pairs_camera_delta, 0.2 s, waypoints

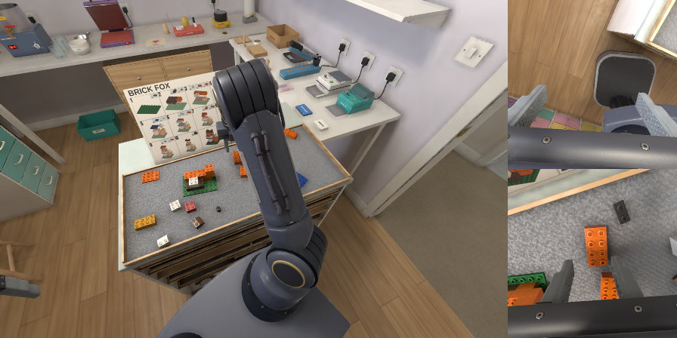R -77 -85 794, 0 62 79, 98 -15 12, 45. L -452 255 341, 0 61 79, 76 -51 40, 110. Base. Head -40 52. Camera 660, 0 -61 -79

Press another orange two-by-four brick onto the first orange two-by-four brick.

R: position x=+6 y=+0 z=+9 rotation rx=+0.2 ry=+0.1 rz=+0.0 | L: position x=+0 y=+0 z=+0 | base forward=+0 left=+1 turn_left=+0.0 | head pan=+0.1 tilt=+0.0
